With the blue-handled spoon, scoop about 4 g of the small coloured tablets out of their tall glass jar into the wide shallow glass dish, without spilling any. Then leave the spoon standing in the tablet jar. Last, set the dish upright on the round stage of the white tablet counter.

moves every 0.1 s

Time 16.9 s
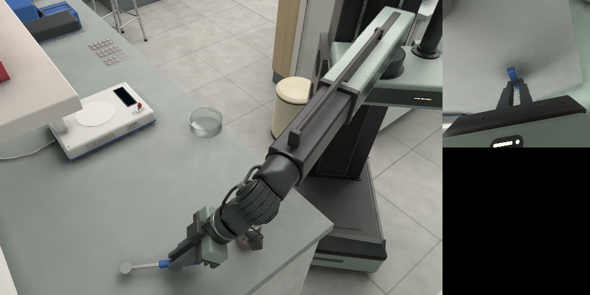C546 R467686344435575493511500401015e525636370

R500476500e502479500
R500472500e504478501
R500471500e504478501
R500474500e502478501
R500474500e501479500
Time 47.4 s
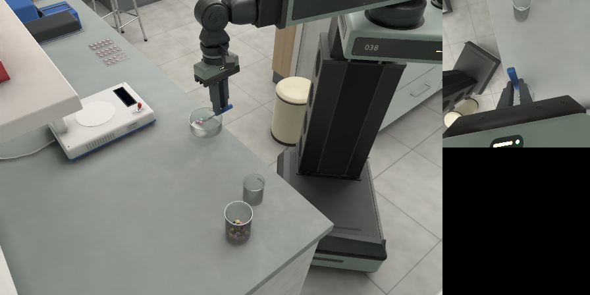C546 R494663443507599491422499438015e512596459

R500491500e499491500
R500483500e499483500
R500477500e498479500
R500477500e499478500
R500483500e499483500
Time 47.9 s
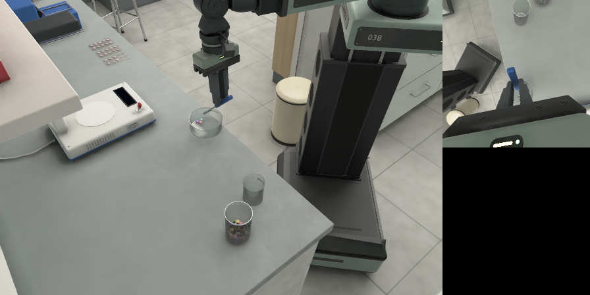C546 R494654443507599491422499438015e512587459

R500492500e499492500
hold
hold
R497500490501504499500
R493500479502508498500
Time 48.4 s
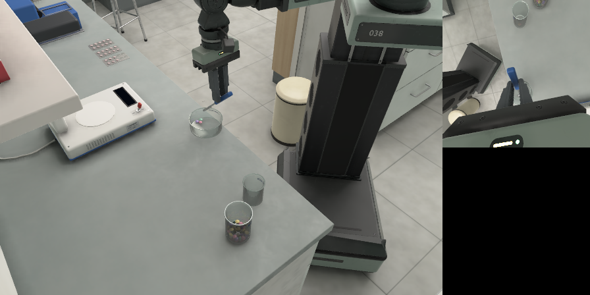C546 R493652442507599491420500440015e511585457

R489500468504512497500
R487500459505515497500
R488500453505516498500
R490500451505517498500
R492499451505517498500
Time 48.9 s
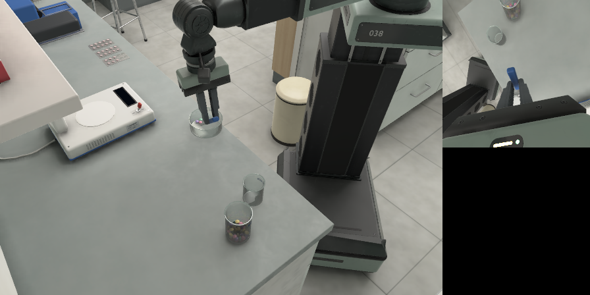C546 R487652419510599499407509465015e502585433

R494500450505516499500
R496500449505516500500
R498499450506516500500
R500499450506516501500
R502499449505516501500
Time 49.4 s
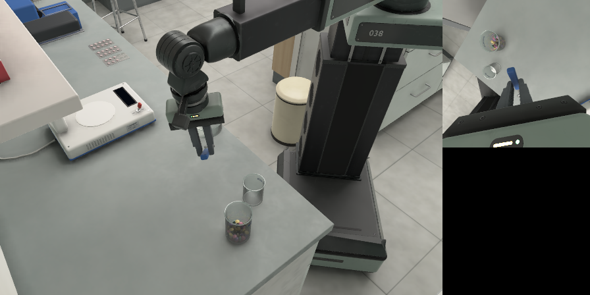C546 R485652391512599507401512496015e497585403

R504499449505516501500
R506499450505515502500
R507499451505515503500
R509499451505515503500
R511499451505514503500
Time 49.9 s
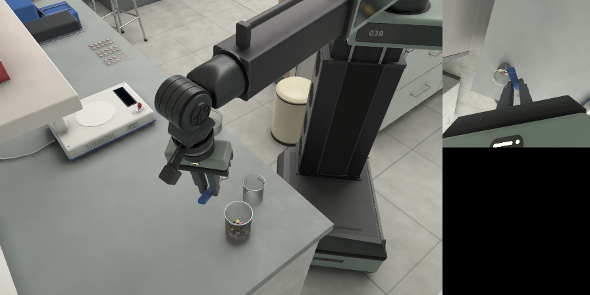C546 R489651366511598514403507524015e499585372

R512499452504513503500
R511499461503511503500
R508499473502508502500
R504499487501504501500
hold
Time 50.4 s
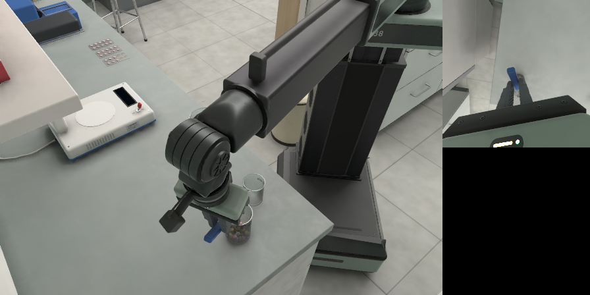C546 R494651346509598519410500544015e503585353

hold
hold
hold
hold
R501501502497500501500
R502503504493500503500
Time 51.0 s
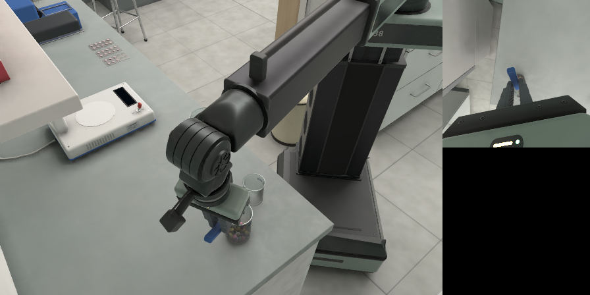C546 R494651346509598518410500544015e503585354

R503504507489500506500
R503503508487500507500
R504501509486500507500
R504499510485500507500
R505497510485500507500
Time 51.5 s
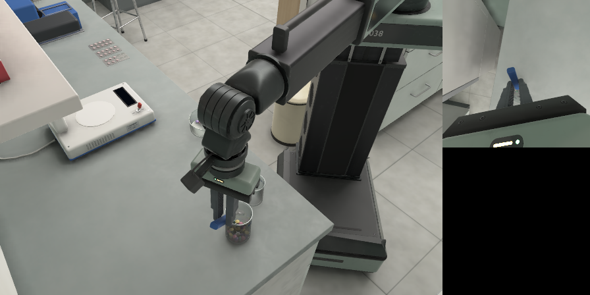C546 R496652350497600493410500544015e514585375

R505494510485500507500
R505492510485500507500
R505490510485500508500
R505487509485500508500
R504485509486500507500
